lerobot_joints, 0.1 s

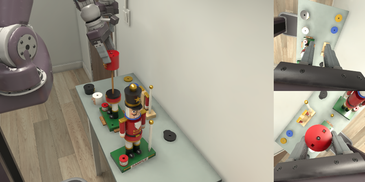R joints -45 29 12 113 -44 32 -58, 378 15 332, 29 -23 -93, -61 -79 0, 63. L joints 3 4 51 80 -1 44 -91, 440 213 360, 1 1 -100, 100 3 1, 29. Torso joints 927. Base. Camera 116 -797 780, 34 73 -59, 91 -42 1
{"right_j1.pos": -45.2, "right_j2.pos": 28.6, "right_j3.pos": 12.1, "right_j4.pos": 112.8, "right_j5.pos": -44.2, "right_j6.pos": 31.6, "right_j7.pos": -57.8, "right_grip.pos": 67, "left_j1.pos": 3.2, "left_j2.pos": 4.4, "left_j3.pos": 50.6, "left_j4.pos": 80.1, "left_j5.pos": -0.8, "left_j6.pos": 44.5, "left_j7.pos": -90.9, "left_grip.pos": 31, "t1.pos": 926.9, "forward.pos": 0.0, "left.pos": 0.0, "turn_left.pos": 0.0}

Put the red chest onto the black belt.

{"right_j1.pos": -45.3, "right_j2.pos": 32.2, "right_j3.pos": 16.3, "right_j4.pos": 110.4, "right_j5.pos": -51.5, "right_j6.pos": 27.8, "right_j7.pos": -49.5, "right_grip.pos": 59, "left_j1.pos": 3.2, "left_j2.pos": 4.3, "left_j3.pos": 50.6, "left_j4.pos": 80.2, "left_j5.pos": -0.8, "left_j6.pos": 44.5, "left_j7.pos": -90.9, "left_grip.pos": 31, "t1.pos": 927.0, "forward.pos": 0.0, "left.pos": 0.0, "turn_left.pos": 0.0}
